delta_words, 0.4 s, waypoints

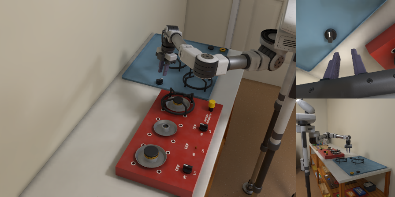R 113 1055 1559, -14 98 -11, 60 0 -80, 26. Base. Camera 1164, 2 62 78, 100 -4 0

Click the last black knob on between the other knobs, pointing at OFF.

R left 2 down 39 away 45 cw 15 tipleft 1 B500500500
